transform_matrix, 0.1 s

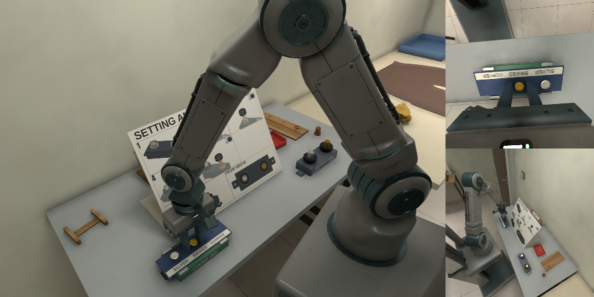R 386 222 42, 0 0 -100, 19 98 0, 28. Base. Camera 38 530 647, 51 -63 -59, -79 -61 -2
matrix: -0.982 0.189 -0.001 0.386 0.189 0.982 0.001 0.222 0.001 0.001 -1.000 0.042; gripper: 0.028
base: 0.000 0.000 0.000

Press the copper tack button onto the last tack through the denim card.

matrix: -0.982 0.189 0.000 0.386 0.189 0.982 0.002 0.219 0.000 0.002 -1.000 0.053
